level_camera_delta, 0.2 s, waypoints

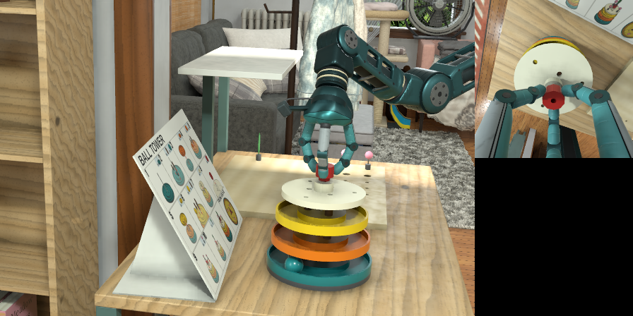R 182 371 1284, 0 100 0, 25 0 97, 29, tips 0 -23 151, 20 12 151, -20 11 152. Base. Camera 585, 1 27 96, 100 -3 0

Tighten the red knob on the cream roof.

R500500499500545501487t500500500
